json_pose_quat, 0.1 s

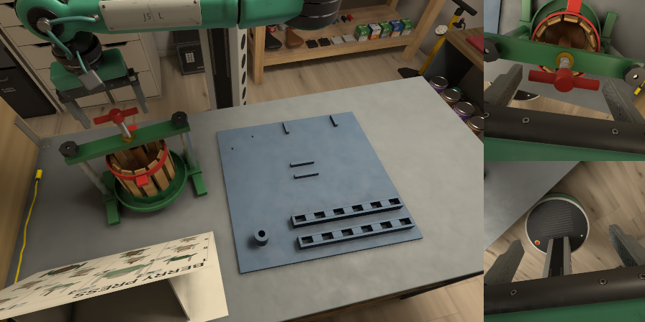R 402 -136 330, 0 0 -100, 0 -100 0, 110. L 632 63 289, -1 1 -100, 62 -79 -1, 104. Base. Camera 922 426 684, -53 -18 -83, -30 95 -2
{"right": {"position": [0.402, -0.136, 0.330], "rotation": [0.000, 1.000, 0.000, -0.001], "gripper": 0.110}, "left": {"position": [0.632, 0.063, 0.289], "rotation": [0.005, -0.945, -0.326, 0.004], "gripper": 0.104}, "base": [0.000, 0.000, 0.000]}

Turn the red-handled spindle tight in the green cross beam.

{"left": {"position": [0.630, 0.063, 0.315]}}
